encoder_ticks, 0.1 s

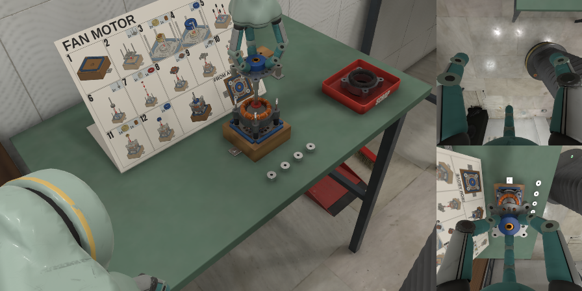R joints 111 38 -104 77 -111 113 59, 574 -272 217, 0 0 -100, -51 86 0, 34, tips 0 -25 146, 22 12 147, -21 12 146. L joints 114 44 -104 85 -112 115 -88, 540 290 231, 0 0 -100, 0 -100 0, 142, tips 0 82 147, 71 -41 147, -71 -41 147. Torso joints 350. Base. Camera 377 362 676, 29 -63 -72, -93 -35 -7
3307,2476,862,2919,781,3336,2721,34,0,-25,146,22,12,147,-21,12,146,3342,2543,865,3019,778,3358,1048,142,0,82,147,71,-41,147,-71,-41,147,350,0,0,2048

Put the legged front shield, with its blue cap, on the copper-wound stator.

3300,2479,866,2926,779,3327,2730,19,0,-13,142,6,3,139,-5,3,139,3342,2544,865,3020,778,3358,1048,142,0,82,147,71,-41,147,-71,-41,147,350,0,0,2048
